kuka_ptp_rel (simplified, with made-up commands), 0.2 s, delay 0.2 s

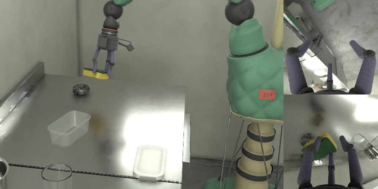R joints 77 9 25 88 21 30 -56, 211 -702 955, 28 -10 -95, 62 78 10, 56. L joints -31 29 10 88 -19 64 41, 493 -48 1142, 0 0 -100, 0 100 0, 102. Torso joints 285. Camera 1678 -404 1557, -90 -9 -42, -12 99 4

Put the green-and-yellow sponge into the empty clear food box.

R: PTP_REL {A1 -2.62, A2 1.68, A3 -0.98, A4 -1.75, A5 1.81, A6 -0.91, A7 8.62}
R: GRIP(55.6)
